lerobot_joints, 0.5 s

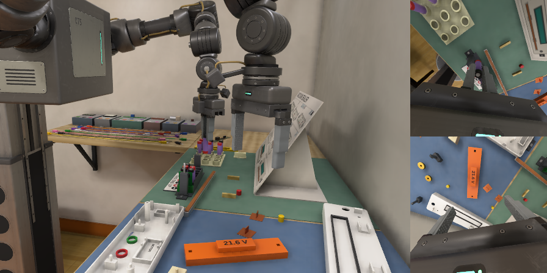R joints 116 33 -129 92 -66 20 116, 571 -320 193, 0 -1 -100, -50 86 -1, 110. L joints 106 6 -117 105 -63 9 45, 471 62 131, 0 1 -100, 60 -80 0, 16. Torso joints 765. Camera 494 -833 337, -3 97 -23, 100 4 3
{"right_j1.pos": 115.5, "right_j2.pos": 32.7, "right_j3.pos": -128.6, "right_j4.pos": 91.7, "right_j5.pos": -65.5, "right_j6.pos": 20.3, "right_j7.pos": 115.8, "right_grip.pos": 100, "left_j1.pos": 105.9, "left_j2.pos": 5.8, "left_j3.pos": -116.5, "left_j4.pos": 105.1, "left_j5.pos": -62.5, "left_j6.pos": 9.0, "left_j7.pos": 44.6, "left_grip.pos": 14, "t1.pos": 764.8}

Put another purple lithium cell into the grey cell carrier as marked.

{"right_j1.pos": 115.6, "right_j2.pos": 32.6, "right_j3.pos": -128.5, "right_j4.pos": 91.7, "right_j5.pos": -65.6, "right_j6.pos": 20.3, "right_j7.pos": 115.9, "right_grip.pos": 100, "left_j1.pos": 101.2, "left_j2.pos": -6.8, "left_j3.pos": -115.2, "left_j4.pos": 97.7, "left_j5.pos": -62.5, "left_j6.pos": 7.6, "left_j7.pos": 50.6, "left_grip.pos": 9, "t1.pos": 764.4}
